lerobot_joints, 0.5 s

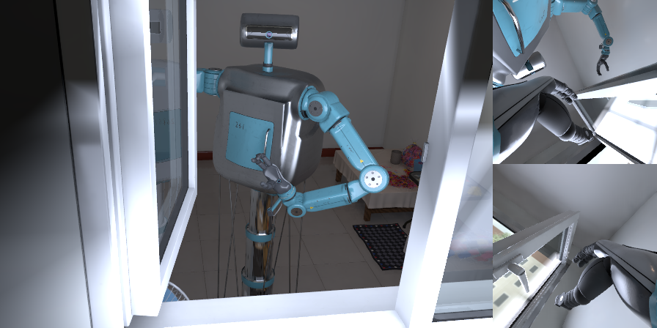R joints 94 58 -81 89 -136 -34 -124, 536 -181 1795, 52 85 -7, -2 9 100, 75, tips 15 2 124, 21 92 125, 4 92 125. L joints 3 54 -67 117 43 80 -92, 294 178 1454, 89 3 46, 34 62 -71, 70, tips 15 -4 124, 21 -89 126, 4 -89 125. Torso joints 725. Camera 1508 992 2120, -75 -53 -40, -59 80 4
{"right_j1.pos": 94.2, "right_j2.pos": 58.0, "right_j3.pos": -81.0, "right_j4.pos": 89.1, "right_j5.pos": -136.0, "right_j6.pos": -34.0, "right_j7.pos": -124.1, "right_grip.pos": 79, "right_thumb_x.pos": 15.5, "right_thumb_y.pos": 1.6, "right_thumb_z.pos": 124.1, "right_index_x.pos": 21.4, "right_index_y.pos": 91.8, "right_index_z.pos": 125.0, "right_middle_x.pos": 3.8, "right_middle_y.pos": 92.2, "right_middle_z.pos": 125.1, "left_j1.pos": 3.4, "left_j2.pos": 54.1, "left_j3.pos": -67.1, "left_j4.pos": 116.8, "left_j5.pos": 42.6, "left_j6.pos": 79.9, "left_j7.pos": -91.5, "left_grip.pos": 73, "left_thumb_x.pos": 14.6, "left_thumb_y.pos": -4.0, "left_thumb_z.pos": 124.2, "left_index_x.pos": 21.1, "left_index_y.pos": -89.4, "left_index_z.pos": 125.8, "left_middle_x.pos": 3.9, "left_middle_y.pos": -89.5, "left_middle_z.pos": 125.4, "t1.pos": 724.9}

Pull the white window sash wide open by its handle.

{"done": true}
